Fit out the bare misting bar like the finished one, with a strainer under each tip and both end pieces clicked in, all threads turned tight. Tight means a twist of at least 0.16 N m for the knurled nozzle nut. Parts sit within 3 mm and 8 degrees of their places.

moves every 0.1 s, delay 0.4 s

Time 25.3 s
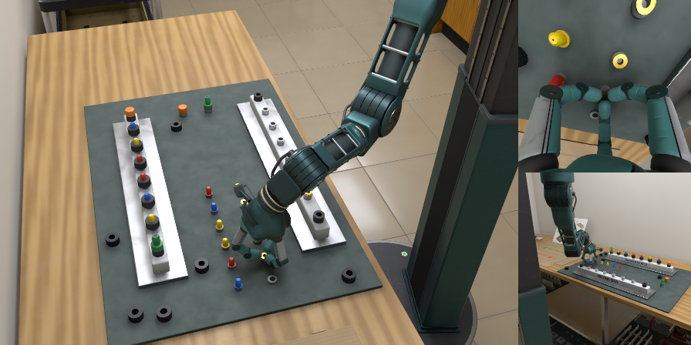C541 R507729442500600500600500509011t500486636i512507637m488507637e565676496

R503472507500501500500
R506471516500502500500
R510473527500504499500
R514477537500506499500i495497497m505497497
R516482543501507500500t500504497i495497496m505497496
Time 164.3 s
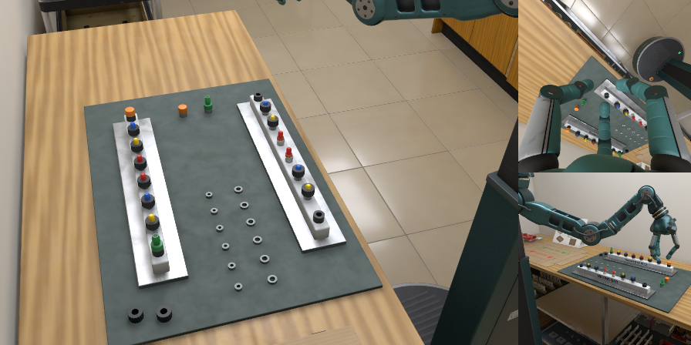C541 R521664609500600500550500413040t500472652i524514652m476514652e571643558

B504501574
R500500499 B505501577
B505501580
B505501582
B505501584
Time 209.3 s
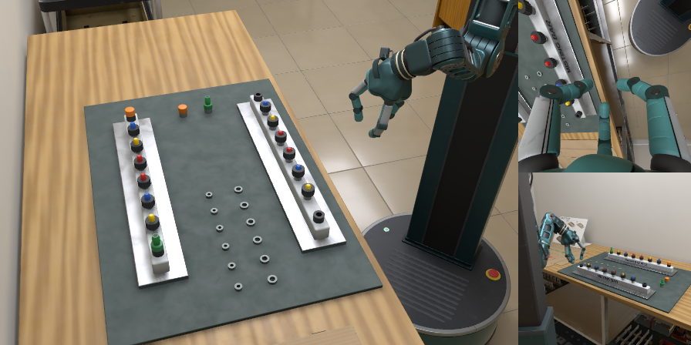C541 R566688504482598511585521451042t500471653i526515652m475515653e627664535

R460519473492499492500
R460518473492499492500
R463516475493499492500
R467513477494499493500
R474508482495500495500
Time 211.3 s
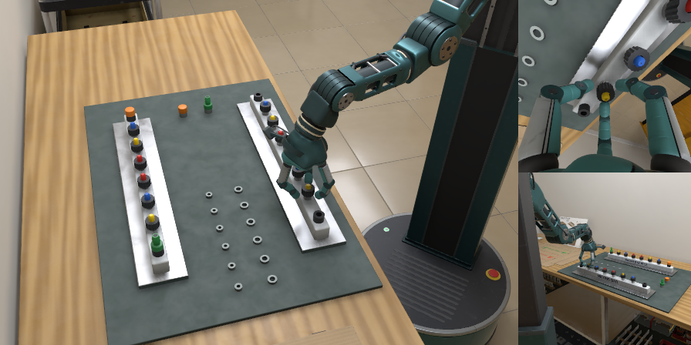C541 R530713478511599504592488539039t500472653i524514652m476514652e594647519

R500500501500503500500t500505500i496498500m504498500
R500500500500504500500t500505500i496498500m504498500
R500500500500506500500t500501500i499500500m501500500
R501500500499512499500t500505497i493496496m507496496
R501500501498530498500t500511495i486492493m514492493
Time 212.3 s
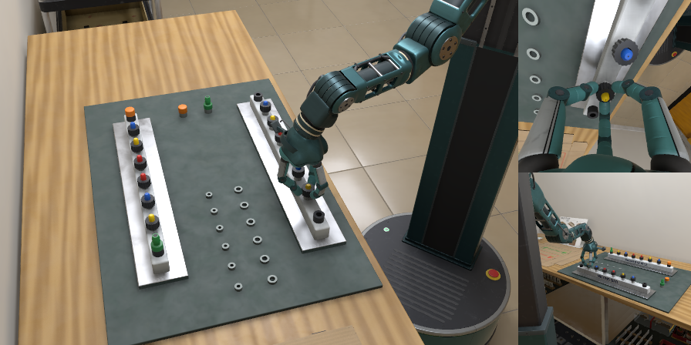C541 R530714478513599497599487502024t500480652i518510652m483510652e594646518

R502500501495559497500
R502500501494559496500
R503500500493559497500
R503500500493559498500
R503500499494558499500
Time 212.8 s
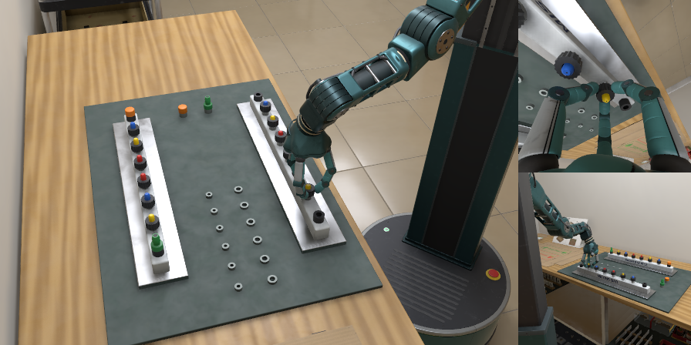C541 R530714478505598481557482420023t500481652i518510652m483510652e589640513

R502499498496558498500
R502499497496559498500t500512495m518490490
R501500497496559498500
R500499497496559498500
R500499497496559498500
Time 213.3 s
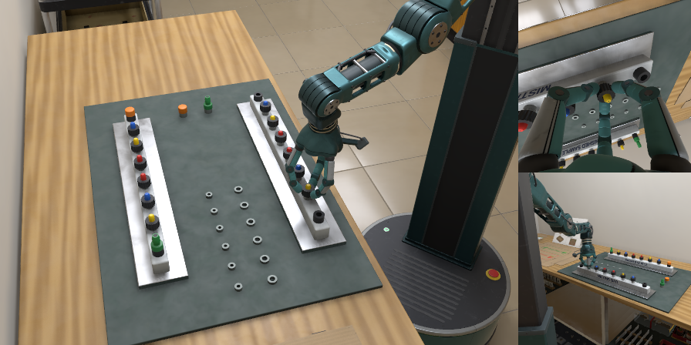C541 R531714479481596477447471420023t500482651i518510652m482510652e585636513

R499500497496559497500
R498500498496559495500
R498499498495559495500
R498499499494559496500
R498500499494559497500
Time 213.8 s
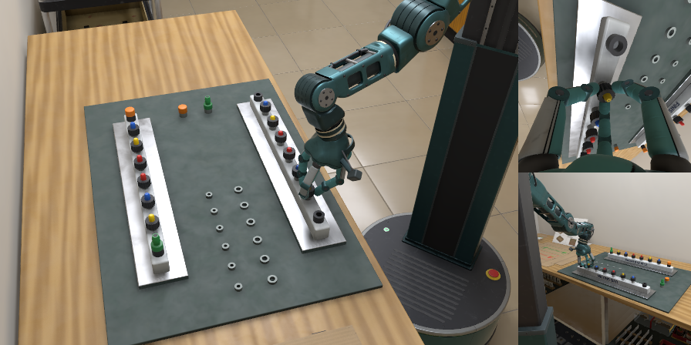C541 R531714478472596500405472512023t500482651i518511652m482510652e584635514

R498500500495559498500
R498500500497559499500
R498500500497559499500
R498500501497558499500
R499500501497554499500
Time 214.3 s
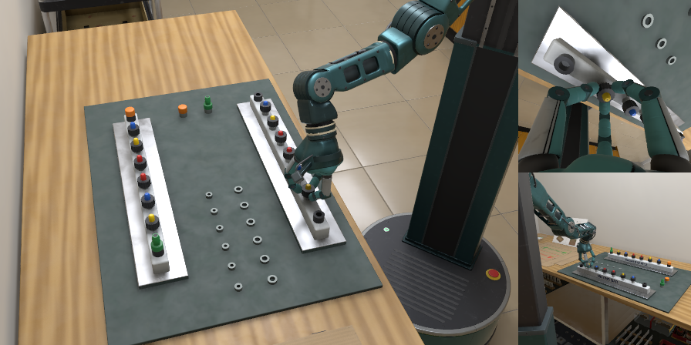C541 R531714477490599514466484593023t500481652i518511652m483510652e586639518

R499500500498536500500
hold
hold
R500499500500500500500
hold
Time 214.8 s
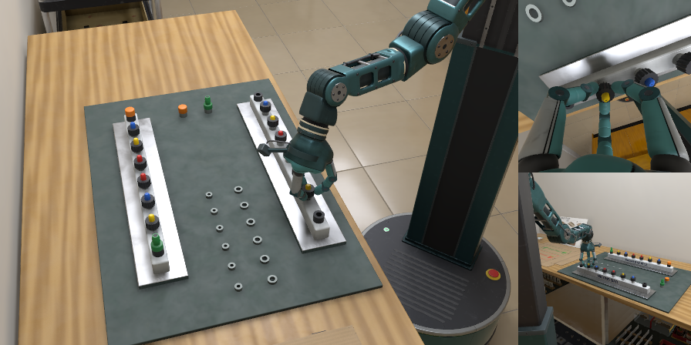C541 R530714477506599510561488578023t500481652i518510652m483510652e592646521

Rt500510496i486492493m513493494
R500500500500501500500t500504499i495497498m505497498
R500500500500502500500t500499500i501500500m499500500
R500500500501499500500
R501500500501492500500t500498500i501501500m499501500
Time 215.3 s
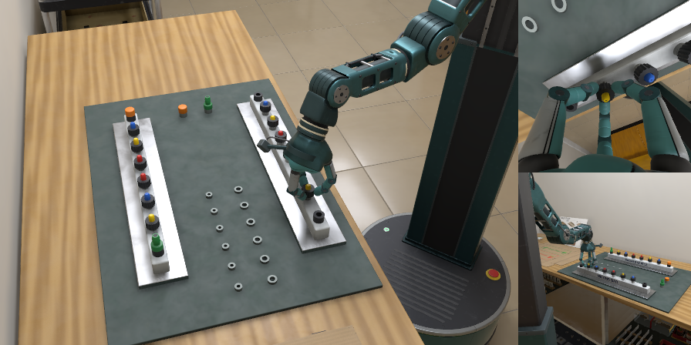C541 R530714477506599510566489575023t500481652i518510652m483510652e593647521

R502499500502473500500i502501500m499501500
R502499500502455501500t500497499i503501499m497501499
R502499500502444502500t500497499
R501499500503440502500i501500500m498501500
R501499500503440502500
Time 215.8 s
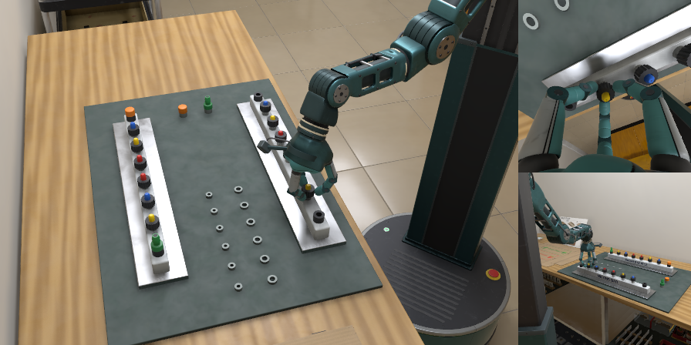C541 R530714478505599511559488580028t500478653i520512653m481511652e593646521

R501499500503440502500t500499501i500500501m499501501
R501500501505440503500
R501500501506440504500
R502500501505440505500
R502499501504440505500
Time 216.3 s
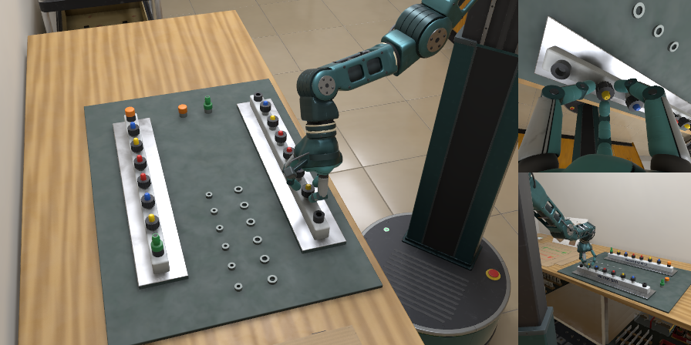C541 R531713478488598513462483591034t500475652i522513652m478512652e588642520

R501500502504440504500
R499499502504440503500
R499500502503440502500
R499500501503440502500
R499500501503440502500
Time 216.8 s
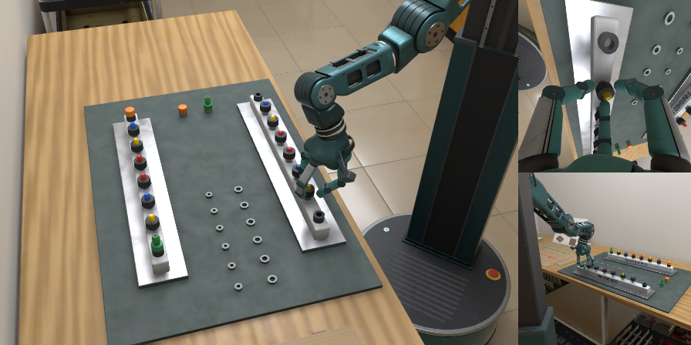C541 R531713478471596498404471506035t500474653i522513653m478513652e585637515

R499499500504440502500
R499500500506440501500
R498500499507440501500
R498500498507440502500
R499500498507440504500
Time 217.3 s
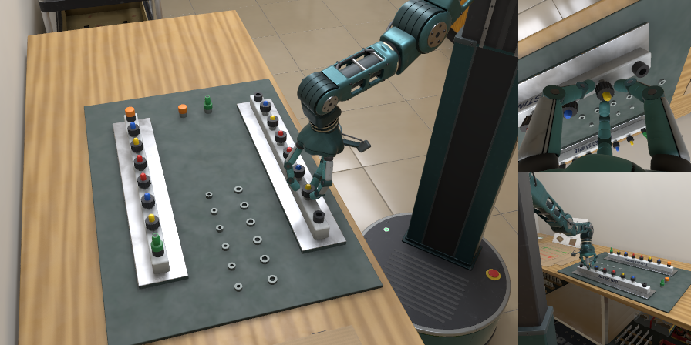C541 R531713479483595475454470416035t500474653i522513653m478513652e585636514

R500500499506440504500
R500500500504440503500
R500501499503440502500
R500501499503440502500
R500501499503441502500
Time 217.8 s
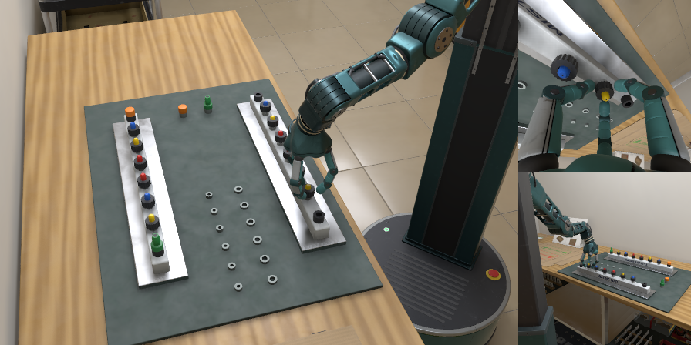C541 R530713478505598482557482420035t500474653i522513653m478513652e588638513

R500502499502443502500
R499501499501460502500
R499500500501482502500
hold
hold
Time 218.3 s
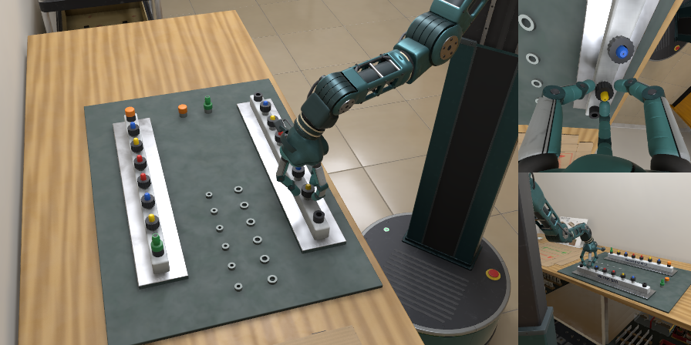C541 R531714478513599498599487504035t500474653i522513653m478513652e594646518

R500500501500502499500t500502500i499499500m501500500
R500500501500503499500t500505500i495497500m504498500
R500500501499503500500t500505500
R500500500499504500500t500505500i495497500m504498500
R500500500500506500500t500505500i499500500m504498500
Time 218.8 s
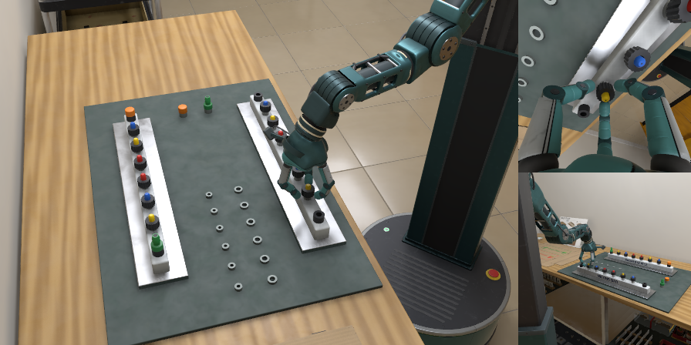C541 R530714478511599504592489538035t500474653i522513653m478513652e594647519

R500500500500511500500t500503499i495497498m504498499
R501501501499529499500t500508496i488493494m510494495
R501501502498547498500t500510495i485492492m513493493
R501500502497556498500t500511495m513493493
R501500501497559498500t500512494i485492492m514492492
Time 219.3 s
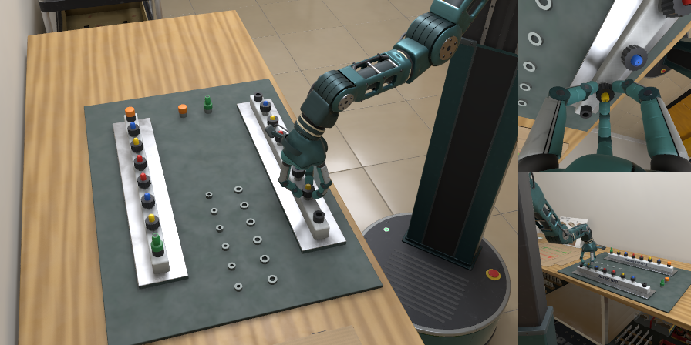C541 R530714478511599502594488532026t500480653i519511653m481511653e594647519

R501500501497559498500t500513494i484491491m516491491
R502500501497559497500i483490491m517490491
R502500501495559497500t500513494
R502500501494559497500t500511495i485492492m515492492
R502500501493560497500t500508496i488493494m512493493
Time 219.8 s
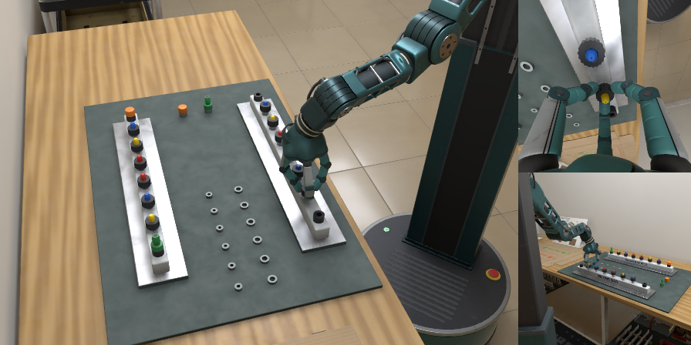C541 R530714478511599488588485455023t500481652i517510652m482510652e592643516

R502500500493560498500
R502500499494559498500t500508497
R502500499495559498500
R502499498496559498500
R501500498497559498500
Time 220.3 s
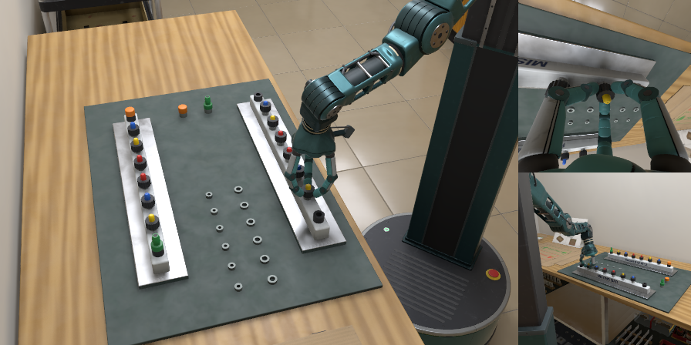C541 R531714479494597475500475403023t500481652i517510652m482510652e586636512

R501500498497560498500
R500499498497560498500i486492493m513493493
R500499498496559497500m513493493
R499500498495559496500t500510496i483491491m515492492
R498500499495559495500t500511495i481490489m517491491
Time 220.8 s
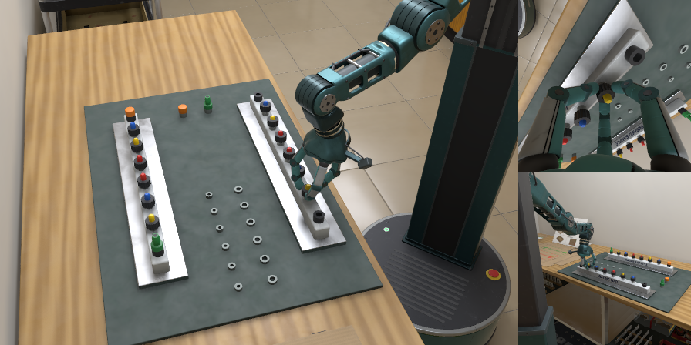C541 R531714478474596487414471457024t500481651i518510653m482510652e584634513

R498499499494559496500t500512495i481490489m517491491
R498499500495559497500i481490489m517491491
R498499500495560498500i481490489m517491491
R498500500496560499500
R499500501497560500500
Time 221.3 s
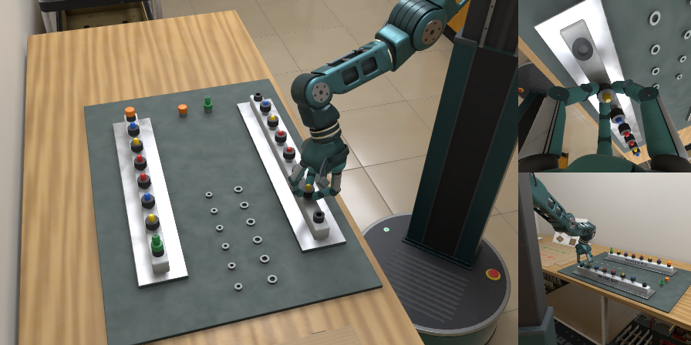C541 R531714478481598511429479567023t500481652i518510653m483510652e583635516

R499500501498558500500
R499500501498556499500m516492491
R499500501498538500500
R500499500499516501500
R500499500
